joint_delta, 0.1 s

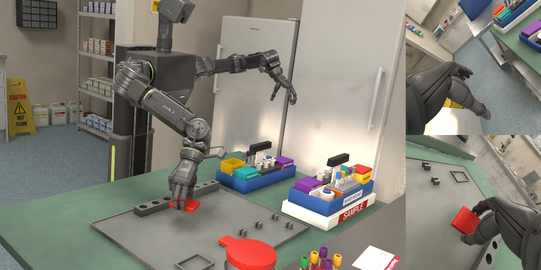R joints 97 50 -123 60 69 -68 96, 601 -524 63, 0 0 -100, 25 -97 0, 48, tips 13 9 104, 20 69 105, 5 69 105, -8 34 49, -18 33 44. L joints 128 87 -113 123 78 -72 37, 456 358 230, 0 0 -100, -100 0 0, 81, tips 13 10 103, 18 -89 104, 3 -90 105, -11 -90 102, -24 -88 86. Torso joints 726. Base. Camera 1218 -1386 552, -54 80 -27, 81 58 9

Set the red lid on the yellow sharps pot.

R561550500708433471523485t500519497i499490499m500490498r500501499l500501499 L500499500499500501500500 B500500500
